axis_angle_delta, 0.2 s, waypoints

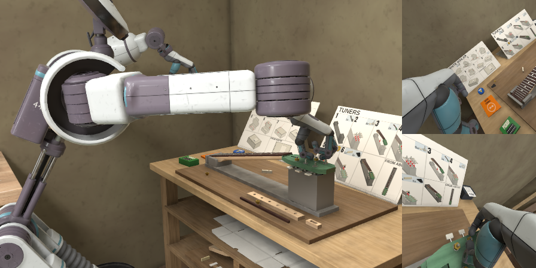R 763 -199 167, -1 -2 -100, 79 -61 0, 4, tips 24 41 133, 26 76 136, 9 54 88. L 562 518 350, 0 0 -100, -100 0 0, 42, tips 22 -16 147, 21 -101 148, 9 -55 93. Base. Camera -19 -1274 566, 33 92 -23, 94 -35 -4

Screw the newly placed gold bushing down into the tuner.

right position: 0.1 -0.2 0.1; rotation: 0.04 0.01 1.00 25.1; gripper: 0.5; thumb: 0.0 0.0 0.0; index: 0.0 0.0 0.0; middle: 0.0 0.0 0.4
left position: -0.1 -0.2 0.1; rotation: 0.52 -0.50 -0.69 0.3; gripper: 4.1; thumb: -0.1 -0.1 -0.1; index: 0.0 0.0 0.0; middle: 0.0 0.0 -0.1
base: 0.0 0.0 0.0
